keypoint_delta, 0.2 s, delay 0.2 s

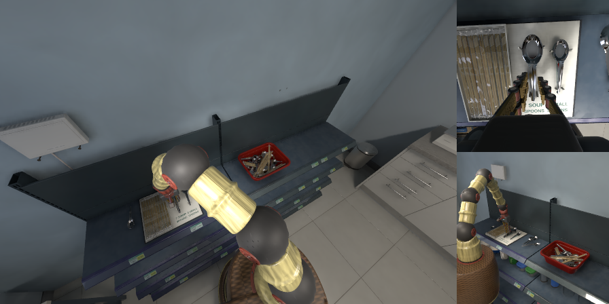R -320 898 392, -6 99 11, 88 0 47, 23. Base. Camera 956, 0 75 66, 100 -1 0

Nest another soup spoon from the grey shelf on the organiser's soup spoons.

R498500503498500502498500502 B500500500
